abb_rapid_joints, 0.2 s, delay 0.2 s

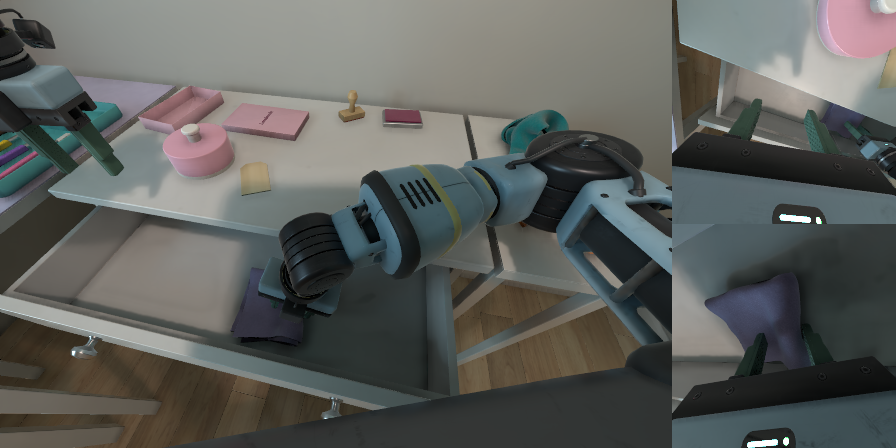R joints 119 15 -98 117 71 -71 125, 397 45 709, 9 26 -96, -34 -90 -27, 50. L joints 137 48 -82 89 -83 107 -149, 566 303 920, -1 1 -100, -20 -98 -1, 60. Torso joints 255. Base. Head -8 52. Camera 234 -10 1147, 61 -9 -79, -14 -99 0
T_ROB_R: MoveAbsJ [118.9,15.5,-97.9,116.8,70.5,-71.2,124.7], vmax, fine, tool0;
T_ROB_R: g_MoveTo 49.6;
T_ROB_L: MoveAbsJ [136.7,47.7,-81.8,88.7,-83.2,106.8,-149.0], vmax, fine, tool0;
T_ROB_L: g_MoveTo 60.2;
Set_torso [254.6];
Set_base [0.0,0.0,0.0];
Set_head [-8.0,52.1];

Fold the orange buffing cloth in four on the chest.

T_ROB_R: MoveAbsJ [121.4,18.1,-95.1,120.6,74.0,-73.5,125.0], vmax, fine, tool0;
T_ROB_R: g_MoveTo 50.2;
Set_base [-0.1,0.0,0.0];
